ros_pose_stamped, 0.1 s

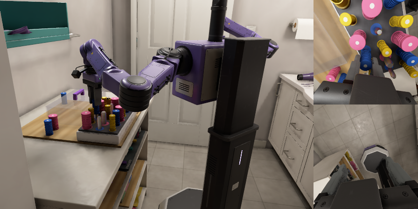R 352 -372 1062, 0 0 -100, -83 -55 0, 94. L 239 487 932, 0 0 -100, -98 -21 0, 28. Camera -654 828 1266, 75 -56 -34, -59 -81 4
right_pose: {position: {x: 0.3525, y: -0.3715, z: 1.0625}, orientation: {x: -0.881, y: 0.474, z: 0.000, w: 0.000}}
right_gripper: {position: 0.0940}
left_pose: {position: {x: 0.2394, y: 0.4871, z: 0.9319}, orientation: {x: 0.777, y: -0.629, z: -0.001, w: 0.002}}
left_gripper: {position: 0.0277}

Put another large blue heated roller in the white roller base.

right_pose: {position: {x: 0.3524, y: -0.3716, z: 1.0624}, orientation: {x: -0.880, y: 0.474, z: 0.000, w: 0.000}}
left_pose: {position: {x: 0.2394, y: 0.4871, z: 0.9128}, orientation: {x: 0.777, y: -0.629, z: -0.001, w: 0.001}}
left_gripper: {position: 0.0199}
